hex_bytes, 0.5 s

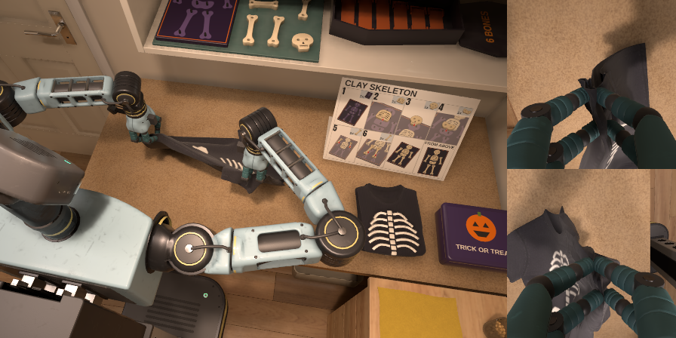R 9 919 486, -1 100 0, -31 -1 -95, 0, tips 18 -3 130, 19 8 131, -19 20 129, -19 5 127. L -318 950 619, 0 100 0, 28 0 96, 0, tips 19 9 132, 19 -8 132, -19 4 127, -19 21 129. Base. Camera 1164, 0 88 47, 100 0 0

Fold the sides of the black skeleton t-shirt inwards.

8017FF638800800800FFF8008008008008008008008008008008008007FC80363E800800800FFF800800800800800800800800800800800800800800800
